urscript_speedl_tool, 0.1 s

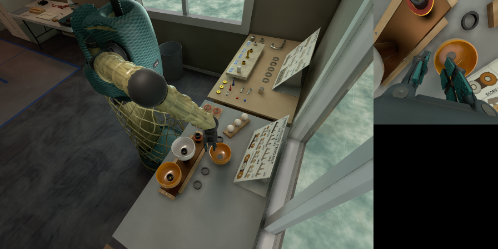R 45 1000 576, -1 100 0, 100 1 0, 36. Base. Camera 1144, -8 80 60, 100 10 0

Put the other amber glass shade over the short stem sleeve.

speedl(in_tool([-0.002, -0.002, 0.058, 0.00, 0.00, 0.00]), a=5)
rq_move(174)
set_base([0.000, 0.000, 0.00])
